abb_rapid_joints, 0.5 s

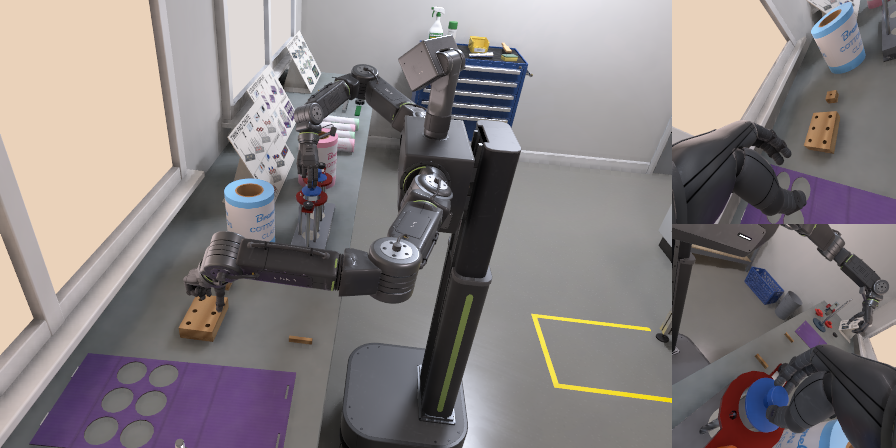R joints 112 53 -110 122 125 -52 -45, 385 -96 1028, 0 0 -100, -18 98 0, 20, tips 13 23 104, 20 56 105, 5 56 105, -9 36 47, -18 35 43. L joints 108 80 -104 79 118 -67 -47, 505 478 1040, 0 0 -100, -77 64 0, 39, tips 12 -13 105, 20 -65 105, 6 -65 105, -9 -34 55, -18 -33 49. Torso joints 720. Base. Camera 201 1206 1735, 7 -84 -55, -99 -11 5
T_ROB_R: MoveAbsJ [111.5,53.4,-110.3,121.7,124.9,-52.1,-45.4], vmax, fine, tool0;
T_ROB_R: g_MoveTo 20.4;
T_ROB_R: Set_thumb [12.6,22.9,104.5];
T_ROB_R: Set_index [19.8,55.9,104.9];
T_ROB_R: Set_middle [4.8,56.1,105.2];
T_ROB_R: Set_ring [-8.8,36.3,47.1];
T_ROB_R: Set_little [-18.3,35.0,42.8];
T_ROB_L: MoveAbsJ [107.8,80.4,-104.2,78.5,118.2,-67.0,-46.8], vmax, fine, tool0;
T_ROB_L: g_MoveTo 39.1;
T_ROB_L: Set_thumb [12.2,-13.2,104.6];
T_ROB_L: Set_index [20.1,-64.9,104.9];
T_ROB_L: Set_middle [5.5,-64.9,105.3];
T_ROB_L: Set_ring [-8.5,-33.9,55.4];
T_ROB_L: Set_little [-18.3,-33.1,49.5];
Set_torso [719.8];
Set_base [0.0,0.0,0.0];

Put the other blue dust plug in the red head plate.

T_ROB_R: MoveAbsJ [110.9,53.3,-110.9,122.3,123.3,-51.0,-45.0], vmax, fine, tool0;
T_ROB_R: g_MoveTo 5.5;
T_ROB_R: Set_thumb [12.7,30.1,103.0];
T_ROB_R: Set_index [19.3,52.6,104.1];
T_ROB_R: Set_middle [4.7,52.2,104.0];
T_ROB_R: Set_ring [-9.1,35.8,46.7];
T_ROB_R: Set_little [-17.9,34.9,42.8];
T_ROB_L: g_MoveTo 39.2;
T_ROB_L: Set_thumb [12.2,-13.1,104.6];
T_ROB_L: Set_index [20.1,-65.4,104.9];
T_ROB_L: Set_middle [5.5,-64.0,105.2];
T_ROB_L: Set_ring [-8.5,-33.9,55.5];
T_ROB_L: Set_little [-18.0,-33.2,49.3];
